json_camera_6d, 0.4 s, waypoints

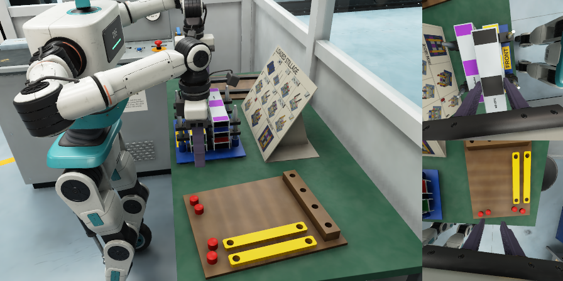R -28 38 862, 4 84 55, 3 54 -84, 41. L -51 -205 1245, 3 83 55, -99 9 -8, 56. Base. Camera 1539, -4 -84 -55
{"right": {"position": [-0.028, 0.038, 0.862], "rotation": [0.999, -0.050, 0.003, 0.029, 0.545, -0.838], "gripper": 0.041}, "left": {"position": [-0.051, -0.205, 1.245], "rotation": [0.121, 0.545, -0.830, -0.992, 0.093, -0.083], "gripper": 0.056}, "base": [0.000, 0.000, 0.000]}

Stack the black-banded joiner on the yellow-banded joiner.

{"right": {"position": [-0.028, 0.038, 0.863], "rotation": [0.999, -0.049, 0.003, 0.030, 0.547, -0.837], "gripper": 0.041}, "left": {"position": [-0.065, -0.185, 1.205], "rotation": [0.129, 0.538, -0.833, -0.991, 0.099, -0.089], "gripper": 0.046}, "base": [0.000, 0.000, 0.000]}
